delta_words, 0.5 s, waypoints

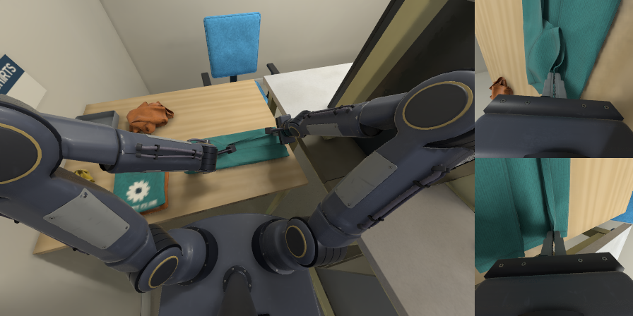R 178 558 484, -15 82 55, -21 -57 79, 3. L -122 544 348, -15 82 55, 21 57 -79, 2. Base. Head -5 58. Camera 585, 0 85 53, 100 0 0

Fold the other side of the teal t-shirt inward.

R right 1 away 1 tipaway 0 open 13 L tipaway 0 open 14 B500500500
